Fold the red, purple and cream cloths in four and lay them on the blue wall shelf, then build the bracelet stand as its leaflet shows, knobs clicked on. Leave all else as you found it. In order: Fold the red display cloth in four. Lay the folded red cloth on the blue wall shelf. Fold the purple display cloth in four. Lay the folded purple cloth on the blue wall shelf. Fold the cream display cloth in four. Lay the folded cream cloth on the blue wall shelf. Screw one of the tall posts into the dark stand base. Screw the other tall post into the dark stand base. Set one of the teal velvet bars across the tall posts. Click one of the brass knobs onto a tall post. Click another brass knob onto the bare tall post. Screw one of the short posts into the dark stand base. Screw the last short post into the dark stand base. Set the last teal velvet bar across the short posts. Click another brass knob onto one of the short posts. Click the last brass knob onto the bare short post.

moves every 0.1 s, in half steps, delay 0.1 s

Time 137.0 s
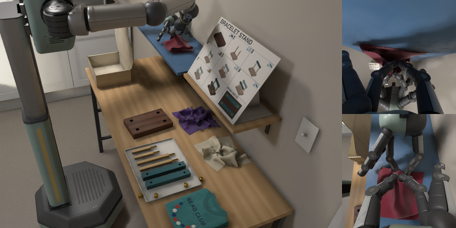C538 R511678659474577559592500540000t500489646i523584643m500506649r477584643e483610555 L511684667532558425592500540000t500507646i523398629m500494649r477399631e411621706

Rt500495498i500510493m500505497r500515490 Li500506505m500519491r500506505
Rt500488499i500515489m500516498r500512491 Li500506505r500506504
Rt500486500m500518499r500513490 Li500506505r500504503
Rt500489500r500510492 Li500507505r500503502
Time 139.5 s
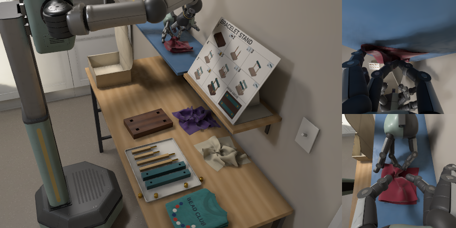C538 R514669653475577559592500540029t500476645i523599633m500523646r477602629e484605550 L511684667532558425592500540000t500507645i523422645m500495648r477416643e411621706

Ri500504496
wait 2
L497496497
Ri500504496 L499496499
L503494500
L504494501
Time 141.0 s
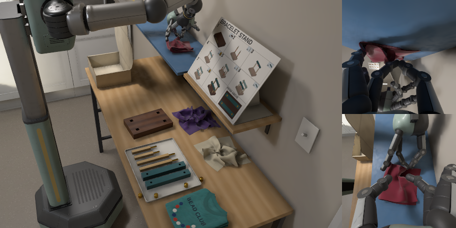C538 R514669653474577559592500540029t500476645i523599632m500523646r477602629e484605550 L517683670532558425592500540000t500507645i523422645m500495648r477416643e417619701

L507500504
L504500501
L501500501
Ri500504496 L499500499
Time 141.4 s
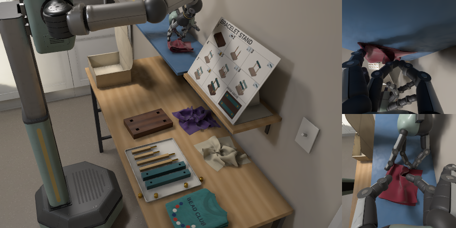C538 R514669653474577559592500540029t500476645i523598633m500523646r477602629e484605550 L519683672532558425592500539000t500507645i523422645m500495648r477416643e420620697

hold
R497498497
hold
Ri500504496
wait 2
L494498497
Ri500504496
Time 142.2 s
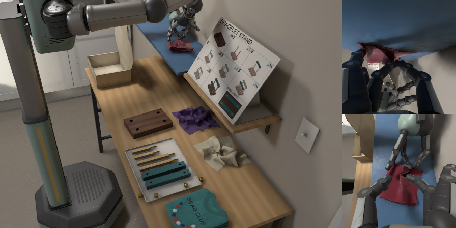C538 R514669653474577559592500540029t500476645i523598633m500523646r477602629e484605550 L519684672532558425592500539000t500507645i523422645m500495648r477416643e421620696

hold
hold
hold
Ri500504496
hold
hold
hold
Ri500504496
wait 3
Ri500504497
hold
hold
Ri500504496
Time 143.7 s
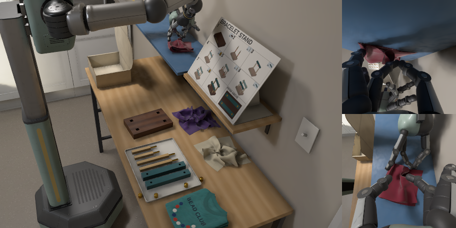C538 R514669653474577559592500540029t500476645i523598633m500523646r477602629e484605550 L519684672532558425592500540000t500507645i523422645m500495648r477416643e421620696

hold
Ri500504497
Ri500503498
Ri500503497
hold
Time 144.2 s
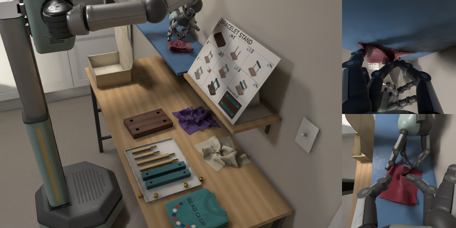C538 R514669653474577559592500540029t500476645i523602630m500523646r477602629e484605550 L519684672532558425592500539000t500507645i523422645m500495648r477416643e421620696

Ri500502498
hold
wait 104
L493498499t500492496i500498499m500515492
L492496500t500502498i500488494m500502496r500490493
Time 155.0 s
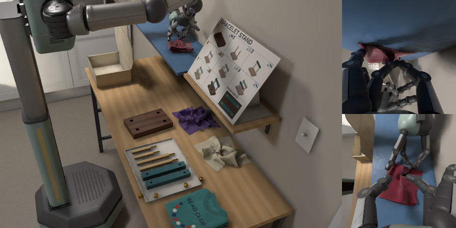C538 R514669653474577559592500540029t500476645i523601631m500523646r477602629e484605550 L519684672532558425592500539000t500507645i523422645m500495648r477416643e421620696

L490492505503498500500t500512499i500482490m500489498r500484488
L489490509506498503500t500514500i500486492m500485499r500486489
L486490512507500504500i500489492
L485490510509500503500i500494495r500494495
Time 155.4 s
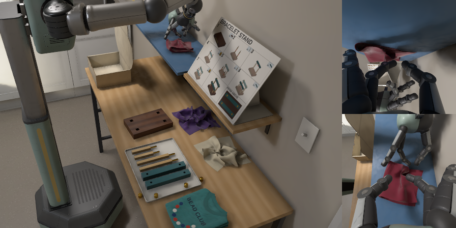C538 R514669653474577559592500540029t500476645i523601631m500523646r477602629e484605550 L518683674532560427592500540015t500517645i523405636m500485646r477406636e419618698

L483490512509500503500i500495496
L482492510509500505500i500496496
L483496509510500504500r500496497
L483498506510500504500
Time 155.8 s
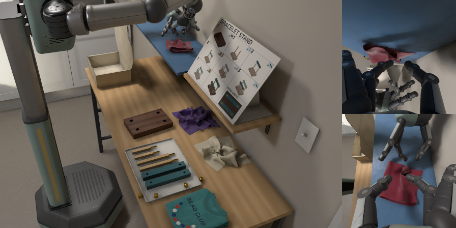C538 R514669653474577559592500540029t500476645i523601631m500523646r477602629e484605550 L515681677530566431592500540024t500522645i523400631m500480647r477405635e418614699

L483498503510500504500r500496497
L484500502511500505500r500496496
L486502500510500504500r500496496
L487504499507500504500
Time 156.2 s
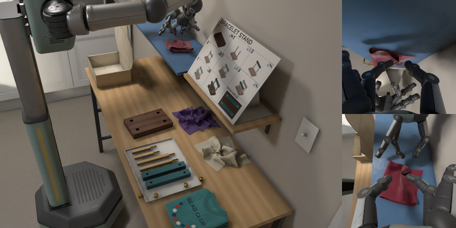C538 R514669653474577559592500540029t500476645i523601631m500523646r477602629e484605550 L513682679528572436592500540024t500522645i523398629m500480647r477402633e416611701

L489504498506500503500
hold
L494498497
hold
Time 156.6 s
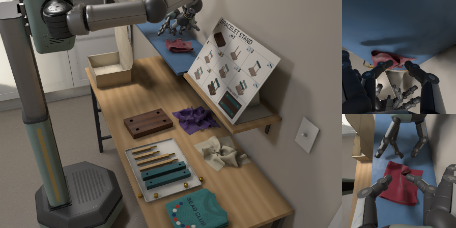C538 R514669653474577559592500540029t500476645i523601631m500523646r477602629e484605550 L511683679527574439592500540024t500522645i523398629m500480647r477402633e416610702

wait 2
R497500497t500501500i500502498
R497504497t500505499i500501499m500495499r500498502
R497508497t500502500i500502498m500499500r500501500
R499512499t500502500i500502498m500498500r500500501
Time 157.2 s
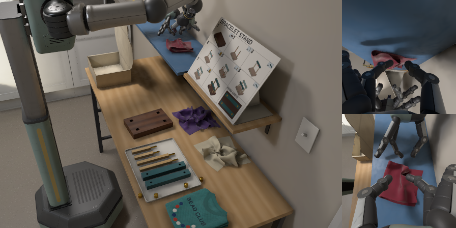C538 R514670653474577559592500540028t500477645i523601631m500522646r477602629e484606550 L511683679527574439592500540024t500522645i523398629m500480647r477402633e416610702

R499518499t500499500i500503497m500500501r500500499
R499522499
R500522497r500501499
R500520497
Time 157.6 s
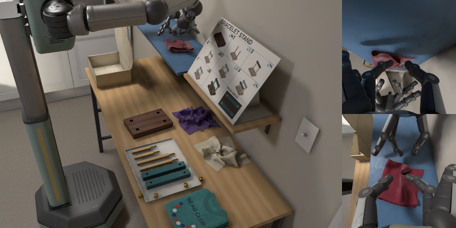C538 R515674653474577559592500540025t500478645i523600631m500521647r477601630e484608551 L511683679527574439592500540024t500522645i523398629m500480647r477402633e416610702

R499522499
R497524497
R497522497
R497522497
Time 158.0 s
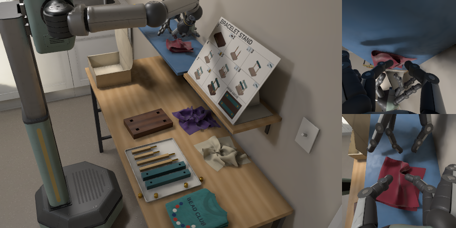C538 R515679653474577559592500540026t500477645i523600631m500521647r477603629e484611552 L511683679527574439592500540024t500522645i523398629m500480647r477402633e416610702

R496522499
R496522499
R497518500
R496514499
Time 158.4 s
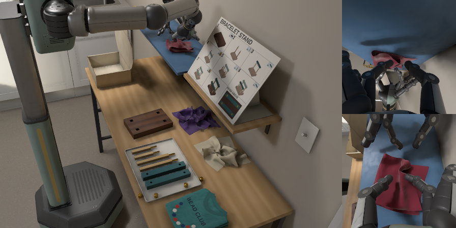C538 R515684653474577559592500540026t500477645i523600631m500521647r477603629e484614553 L511683679527574439592500540024t500522645i523398629m500480647r477402633e416610702

R496508499
R496504499
hold
hold
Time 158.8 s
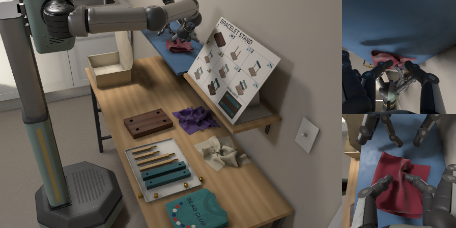C538 R515687654475577559592500540026t500477645i523600631m500521647r477603629e484615553 L511683679527574439592500540024t500522645i523398629m500480647r477402633e416610702

hold
Rt500503500i500502498m500496500
Rt500505500m500494500
hold
Rt500505500i500503497m500494500
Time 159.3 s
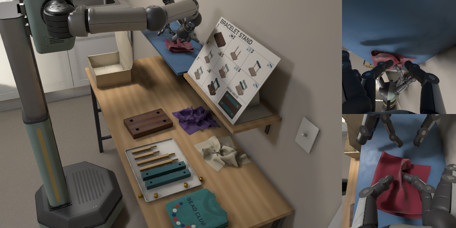C538 R515687654475577559592500540019t500480645i523599632m500517647r477603629e484615553 L511683679527574439592500540024t500522645i523398629m500480647r477402633e416610702

Rt500505500m500494500
Rt500505500m500494500
Rt500505500m500494500
Rt500505500m500494500
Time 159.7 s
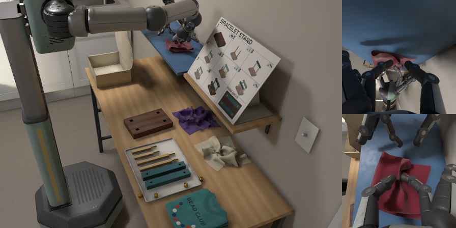C538 R515687654475577559592500540007t500485645i523599632m500510647r477603629e484615553 L511683679527574438592500540024t500522645i523398629m500480647r477402633e416610702

Rt500505500m500494500
Rt500505500m500494499
Rt500505500m500494499
Rt500506500m500494499
Rt500503499m500496498
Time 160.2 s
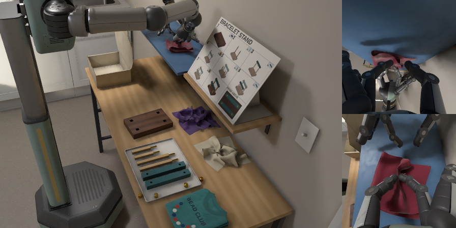C538 R515687654475577559592500540000t500489646i523599632m500506648r477603629e484615553 L511683679527574438592500540024t500522645i523398629m500480647r477402633e416610702

Rt500506497i500503497m500490495r500499501
Rt500510496i500500499m500484493r500495505
Rt500511495i500497503m500481491r500494505
Rt500511495i500495504r500494505
Ri500495504r500494505
Ri500495503r500494505
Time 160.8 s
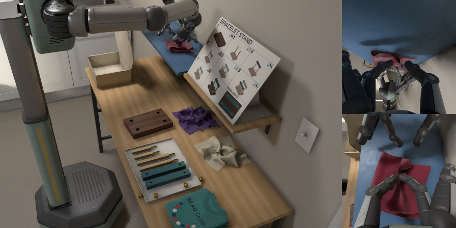C538 R515687654475577559592500540000t500490646i523595636m500506648r477597634e484615553 L511683679527574438592500540024t500522645i523398629m500480647r477402633e416610702

Ri500496503r500493505
hold
hold
Rr500496502
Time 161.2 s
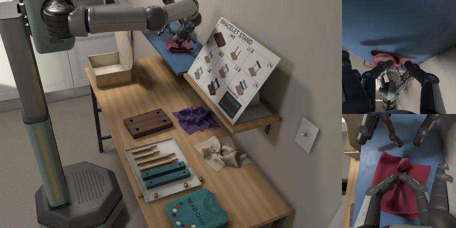C538 R515687654475577559592500540000t500491645i523589640m500506648r477590639e484615553 L511683679527574438592500540024t500522645i523398629m500480647r477402633e416610702

Rr500496503
Rr500495503
Ri500499500r500497502
R497494497r500501499
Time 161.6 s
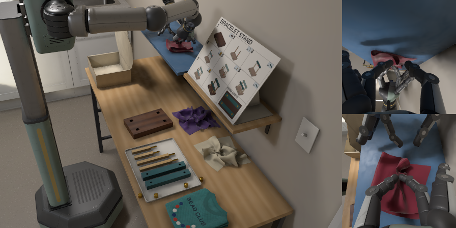C538 R515687654475577559592500540000t500491645i523589640m500506648r477585643e484615553 L511683679527574438592500540024t500522645i523398629m500480647r477402633e416610702

R497488497r500501499
R496484499i500496502
R494482497i500494503r500498501
R496478499i500494503r500497502
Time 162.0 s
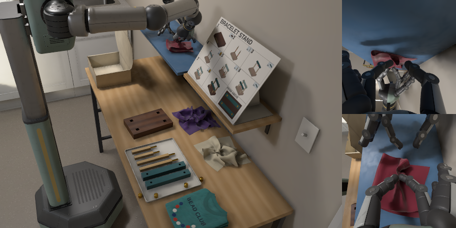C538 R515685654475577559592500540000t500491645i523586641m500506648r477585642e484614553 L511683679527574438592500540024t500522645i523398629m500480647r477402633e416610702

R496478499i500495503r500497502
R496480499i500495502r500498501
R496484499r500500499
R496488499r500500499
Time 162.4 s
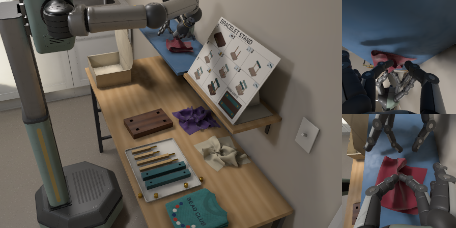C538 R515680654475577559592500540000t500491645i523579645m500506648r477582644e484612553 L511683679527574438592500540024t500522645i523398629m500480647r477402633e416610702

R494492497r500499500
R496494496r500496502
hold
R497498497
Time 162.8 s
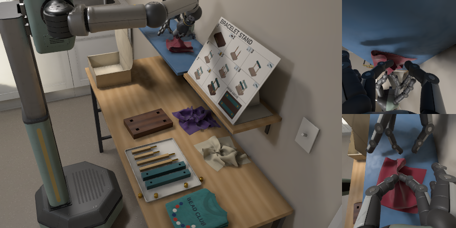C538 R515679654475577559592500540000t500491645i523578645m500506648r477580644e484611553 L511683679527574438592500540024t500522645i523398629m500480647r477402633e416610702

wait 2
L496498496
L497498494500502500500
L497500492496504499500
L497500489494504497500
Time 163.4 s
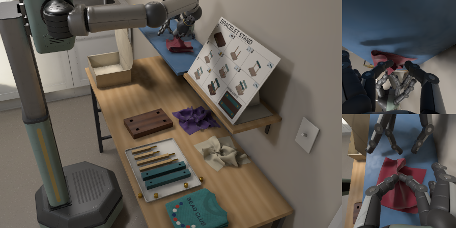C538 R515679654475577559592500540000t500491645i523578645m500506648r477578645e484611553 L511683678527574438592500539024t500522645i523398629m500480647r477402633e416610701

L497502489493504499500
L497500486491506497500
L497502483490506496500
L497502483490506496500
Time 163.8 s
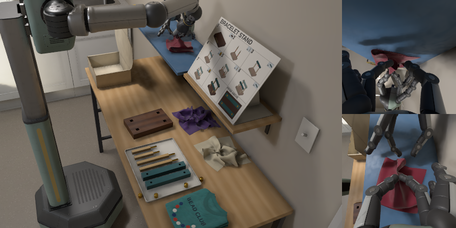C538 R515679654475577559592500540000t500491645i523578645m500506648r477578645e484611553 L512683676525569433593500536024t500522645i523398629m500480647r477402633e417612700

L497500486493506496500
L497500489494504497500
L497500492496502499500
L496500493
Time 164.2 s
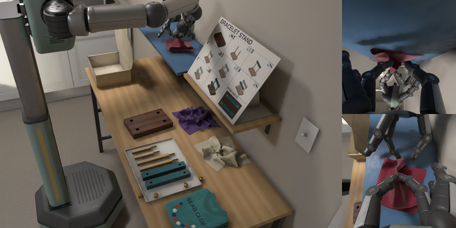C538 R515679654475577559592500540000t500491645i523578645m500506648r477578645e484611553 L512684674524565428595500532024t500522645i523398629m500480647r477402633e418614699

L496498496499500499500
hold
hold
L497498497
